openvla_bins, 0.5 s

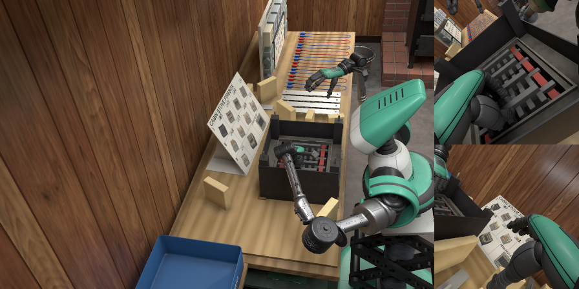R 452 -230 1976, -44 80 40, -83 -20 -52, 96, tips 15 -12 123, 21 106 124, 4 106 125, -13 107 122, -28 104 102. L 328 94 1767, 20 73 65, -33 68 -66, 6, tips 14 -37 123, 18 -59 125, 4 -58 124, -12 -57 123, -27 -56 109. Base. Camera 1360, -11 -77 -63

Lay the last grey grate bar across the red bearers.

128 128 128 128 128 128 255 128 128 128 128 128 128 128 128 128 128 128 128 128 128 128 129 133 132 128 128 128 0 128 128 128 128 128 128 128 128 128 128 129 128 128 128 128 128 128 128
